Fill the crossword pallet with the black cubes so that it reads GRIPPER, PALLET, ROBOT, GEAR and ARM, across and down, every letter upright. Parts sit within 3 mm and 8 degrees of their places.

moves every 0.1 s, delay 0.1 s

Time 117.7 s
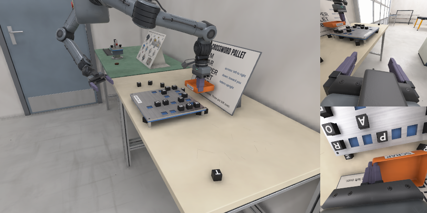C526 R550600497501600499463501593002e486507471 L416607538566518427425518437094e329546632

R482491516501482500500
R473494524501474500500
R467499530501467500500
R463500533500463500500
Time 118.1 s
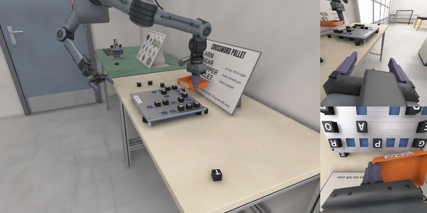C526 R539598507501600501431500572002e482505467 L416607538566518427424518437094e329546632

R461500535500461500500e498496497
R460500535500460501500
R461499535500461500500
R460500536500461500500
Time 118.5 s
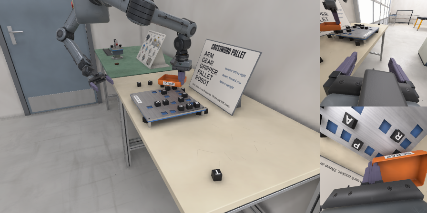C526 R524598521501600500403501526002e482504466 L416607538566518427424518437094e329546632

R460500536500461501500
R462500534501462501500
R465503531501465500500e510506513
R472518525500472500500e511510515
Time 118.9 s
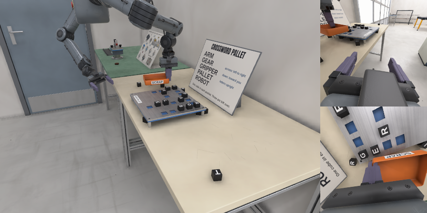C526 R506598537501600501406501467002e485508471 L416607538566518427425518437094e329546632

R480532519500480500500
R488537510500489500500
R496533502
R500523499
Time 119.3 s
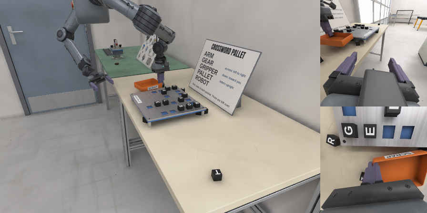C526 R499613544501600501417501444002e486516476 L416607538566518427425518437094e329546632

R501512500501500500500
R501505501500495500500
R502502502500490500500
R501501502501493500500
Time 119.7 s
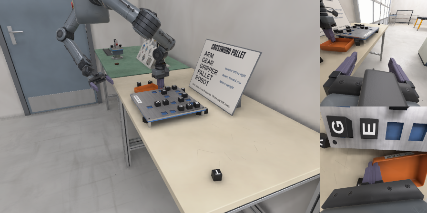C526 R499616544500600500420500439002e486518477 L416607538566518427424518437094e329546632

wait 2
R500501501
hold
R499501499501505500500
R499501498501510500500
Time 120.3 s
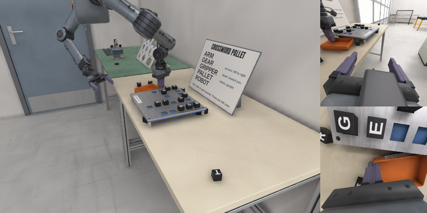C526 R499616544500600501421501439002e486517477 L416607538566518427425518437094e329546632

R499497498500508500500
R499491499
R500477500
R501465500499500500500
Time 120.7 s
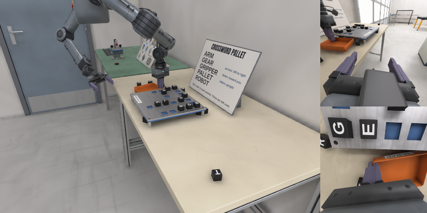C526 R499611544501600501417501444002e486515475 L416607538566518427424518437094e329546632

R501462500e510479500
R500464500e511475500
R500478499e507483501
Re502495500
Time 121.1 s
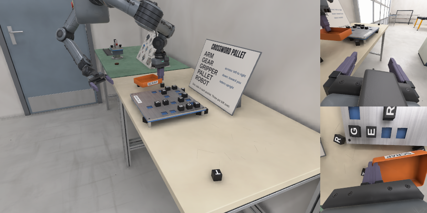C526 R499597544501600500417501444002e489507475 L416607538566518427424518437094e329546632

R499500500
hold
hold
hold
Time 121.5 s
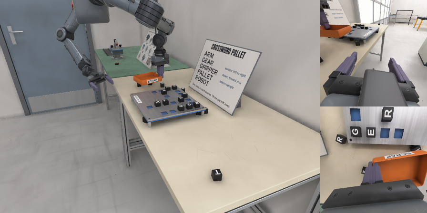C526 R499597543500600500417501444002e489507474 L416607538566518427425518437094e329546632

R500500501
hold
hold
R501499500
hold
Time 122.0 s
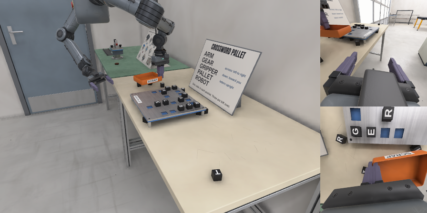C526 R499597544500600500417500444002e489507475 L416607538566518427424518437094e329546632

hold
R500519500
R500538501501500500500
R499540501
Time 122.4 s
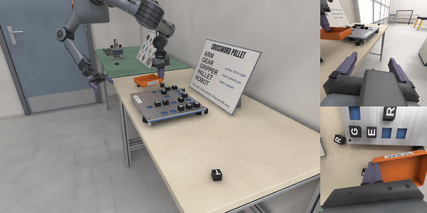C526 R499605544500600501417501444002e489510476 L416607538566518427425518437094e329546632

R499533500
R500523499
R500513500500499500500
R500505501500494500500
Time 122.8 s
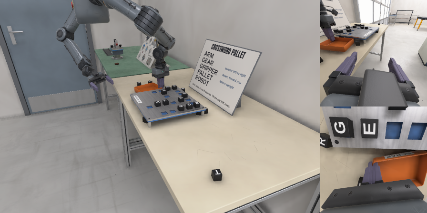C526 R499616544500600501417501444002e488515477 L416607538566518427424518437094e329546632

R501502502501490500500
R501501502501493499500
R500501501
hold
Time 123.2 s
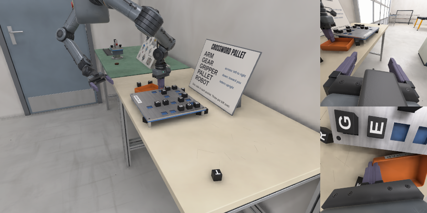C526 R499616544501600501423501436002e488515478 L416607538566518427424518437094e329546632

hold
R500501501501497500500
R500501502501494500500
R501501504501486500500
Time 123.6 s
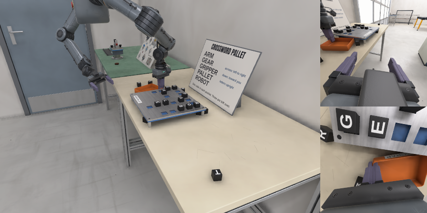C526 R499616545500600501426501433002e488515478 L416607538566518427425518437094e329546632

R502501506501478500500
R503501506501475499500
R504501506501474499500
R503501505501475500500
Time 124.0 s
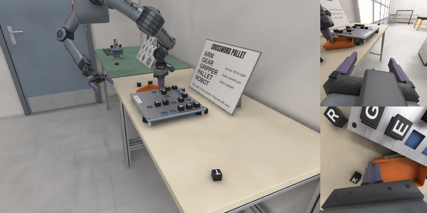C526 R500616547500600501454501411002e490515480 L416607538566518427425518437094e329546632

R502501504501478500500
R501501501501484500500e503495501
R499501498501491500500
R495501493501500500500
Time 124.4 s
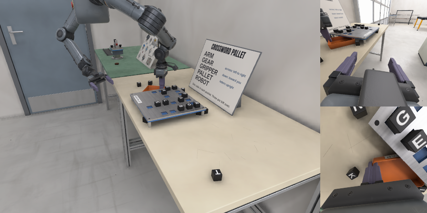C526 R501616547500600501476501403002e491514481 L416607538566518427425518437094e329546632

R492501488501507500500
R490501484501513500500
R489501482501517500500
R488501481501518500500
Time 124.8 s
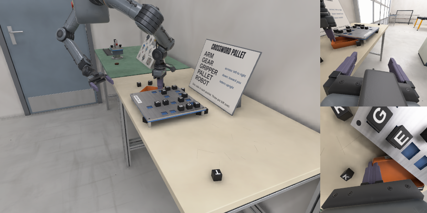C526 R497616541501600501460501408002e487512475 L416607538566517427424518437094e329546632

R489501482501518500500
R491501486501513500500
R494501490501507500500
R499501494501501500500
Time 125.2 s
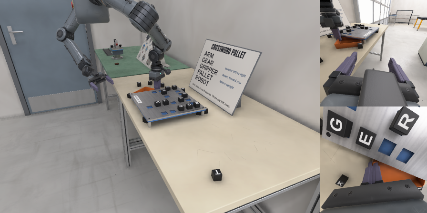C526 R493616534501600501443501418002e483510470 L416607538566518426424518437094e329546632

R503501497501495500500
R507501500501490500500
R510501503501487500500
R506501503501487500500
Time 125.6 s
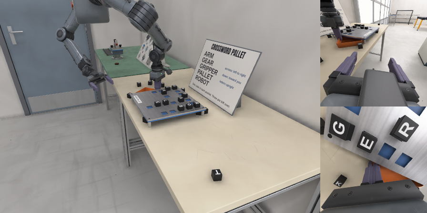C526 R496616534500600501454501411002e484509470 L416607538566518427424518437094e329546632

R498501500501487500500
R489501496501486500500
R483501493501485500500
R483501493501484500500
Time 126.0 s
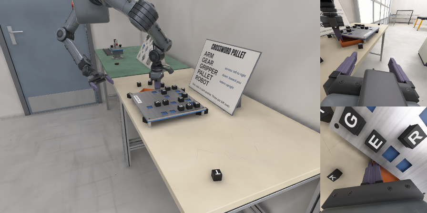C526 R492616533500600501474501403002e483509468 L416607538566518427424518437094e329546632

R486501494501483500500
R490501495501480500500
R494501496501477500500
R495501496501475500500
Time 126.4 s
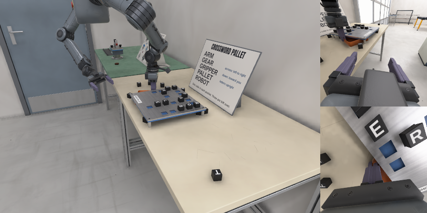C526 R488616530500600501504501400002e481507466 L416607538566518427424518437094e329546632

R495501496501474500500
R494501497501475500500
R494501498501475500500
R494501499501473500500
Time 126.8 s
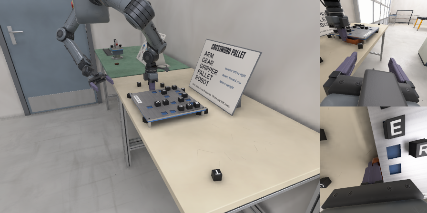C526 R485616529500600501546501411002e480506465 L416607538566518427424518437094e329546632

R493501500501471500500
R492501500501471500500e501497500
R492501500501471500500
R493501500501471500500
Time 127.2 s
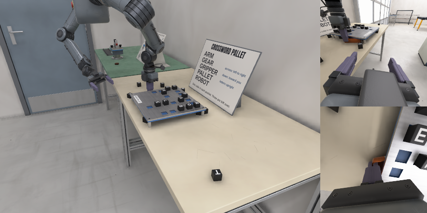C526 R482616529499600501576501435002e480505465 L416607538566518427425518437094e329546632

R493501499501472500500
R493501498501472500500
R494501498501471501500
R494501498501471501500
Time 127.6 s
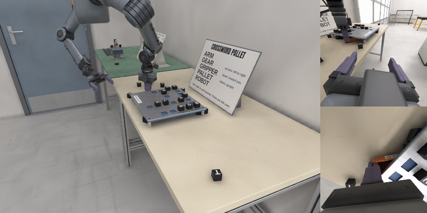C526 R480616528499600500596501473002e479505464 L416607538566518427424518437094e329546632

R494501497501471500500
R493501496501471500500
R494501496501472501500
R495501496501473501500
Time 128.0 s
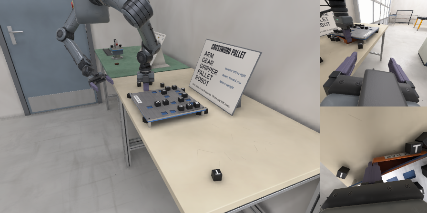C526 R477616526499600500598501521002e478504463 L416607538566518427424518437094e329546632

R494501497501475501500
R493501500501480501500
R491501503501485501500
R488501507501491501500
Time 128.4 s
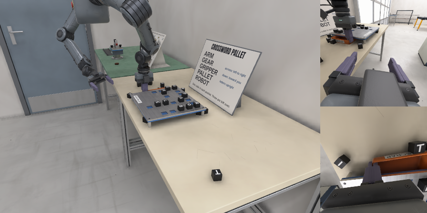C526 R474616526500600500588500547002e478504463 L416607538566518427424518437094e329546632

R483501510501496501500e505505506
R477501514501500501500
R474501517501504501500
R472501518501505501500
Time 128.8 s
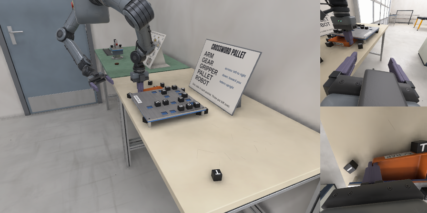C526 R466616531500600500589500546002e480508466 L416607538566518427425518437094e329546632

R474501517501505501500
R477501515501505502500
R481501513501504502500
R488500508
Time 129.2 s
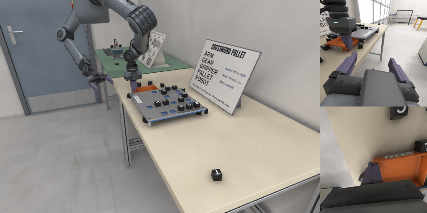C526 R457616537500600500592500540002e483515472 L416607538566518427425518437094e329546632

R495498503
R499488500
R501477499
R501468500
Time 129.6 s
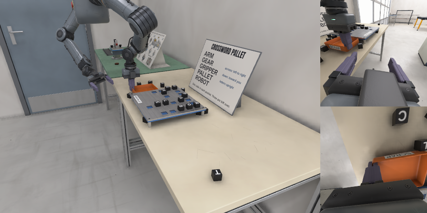C526 R456611538498600501592501540002e483513471 L416607538566518427424518437094e329546632

R500464501
R500477500
R500493499
hold
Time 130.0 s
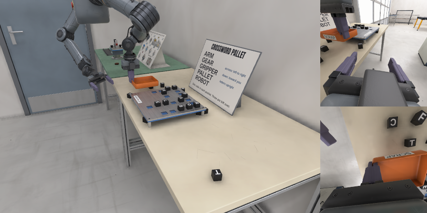C526 R455601538498600501592501540002e485510471 L416607538566518427424518437094e329546632

hold
R500501494499510500500
R499502486499522500500
R499503479500532500500
